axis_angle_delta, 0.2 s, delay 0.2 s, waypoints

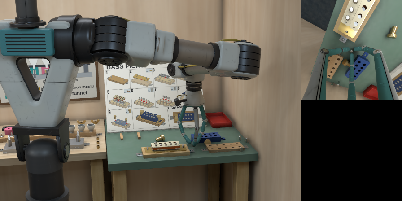R 506 -399 21, 0 1 -100, 97 25 0, 17, tips 0 -15 200, 13 7 199, -13 8 200. Base. Camera -1154 -473 653, 95 13 -27, 13 -99 -3

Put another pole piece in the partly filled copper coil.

position: 0.0 -0.1 -0.2; rotation: 0.14 -0.98 -0.14 0.4; gripper: 1.7; thumb: 0.0 0.0 0.0; index: 0.0 0.0 0.0; middle: 0.1 -0.1 0.0
base: 0.0 -0.1 0.0
